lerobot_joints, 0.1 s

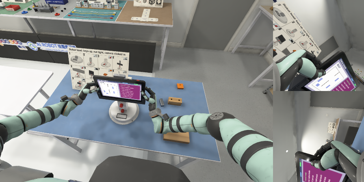R joints 58 11 -115 58 -40 -104 -52, 473 43 242, 16 75 64, 99 -14 -7, 12, tips 14 26 104, 18 51 105, 4 50 105. L joints 21 56 -54 72 -130 -61 -41, 473 280 228, 17 -96 22, -99 -17 0, 12, tips 13 -26 105, 17 -51 105, 4 -50 106. Torso joints 348. Base. Camera 86 14 732, 61 10 -79, 16 -99 0
{"right_j1.pos": 58.4, "right_j2.pos": 11.4, "right_j3.pos": -115.2, "right_j4.pos": 58.4, "right_j5.pos": -39.5, "right_j6.pos": -103.6, "right_j7.pos": -51.8, "right_grip.pos": 15, "right_thumb_x.pos": 14.2, "right_thumb_y.pos": 26.2, "right_thumb_z.pos": 104.5, "right_index_x.pos": 18.0, "right_index_y.pos": 50.8, "right_index_z.pos": 105.0, "right_middle_x.pos": 4.2, "right_middle_y.pos": 50.4, "right_middle_z.pos": 105.4, "left_j1.pos": 21.5, "left_j2.pos": 56.4, "left_j3.pos": -54.4, "left_j4.pos": 71.9, "left_j5.pos": -130.2, "left_j6.pos": -61.4, "left_j7.pos": -41.0, "left_grip.pos": 15, "left_thumb_x.pos": 12.8, "left_thumb_y.pos": -26.2, "left_thumb_z.pos": 104.8, "left_index_x.pos": 17.3, "left_index_y.pos": -50.8, "left_index_z.pos": 105.2, "left_middle_x.pos": 3.7, "left_middle_y.pos": -50.4, "left_middle_z.pos": 105.7, "t1.pos": 347.9, "forward.pos": 0.0, "left.pos": 0.0, "turn_left.pos": 0.0}

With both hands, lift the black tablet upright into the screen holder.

{"right_j1.pos": 58.3, "right_j2.pos": 11.4, "right_j3.pos": -115.3, "right_j4.pos": 58.4, "right_j5.pos": -39.4, "right_j6.pos": -103.4, "right_j7.pos": -51.9, "right_grip.pos": 16, "right_thumb_x.pos": 14.1, "right_thumb_y.pos": 26.1, "right_thumb_z.pos": 104.1, "right_index_x.pos": 19.1, "right_index_y.pos": 52.4, "right_index_z.pos": 105.0, "right_middle_x.pos": 4.3, "right_middle_y.pos": 52.1, "right_middle_z.pos": 105.4, "left_j1.pos": 21.6, "left_j2.pos": 56.3, "left_j3.pos": -54.5, "left_j4.pos": 71.5, "left_j5.pos": -130.3, "left_j6.pos": -61.4, "left_j7.pos": -40.9, "left_grip.pos": 16, "left_thumb_x.pos": 12.8, "left_thumb_y.pos": -25.0, "left_thumb_z.pos": 104.0, "left_index_x.pos": 17.3, "left_index_y.pos": -52.4, "left_index_z.pos": 104.7, "left_middle_x.pos": 3.8, "left_middle_y.pos": -51.9, "left_middle_z.pos": 105.0, "t1.pos": 347.8, "forward.pos": -0.1, "left.pos": 0.1, "turn_left.pos": 0.0}
